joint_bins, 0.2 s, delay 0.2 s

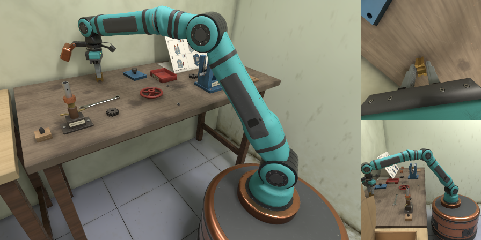R joints -53 33 66 0 80 -38, 616 731 837, 0 1 -100, -100 -1 0, 27. Base. Camera -460 532 1257, 81 -18 -55, -18 -98 4

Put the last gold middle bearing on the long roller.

129 125 125 128 134 133 1 128 128 128
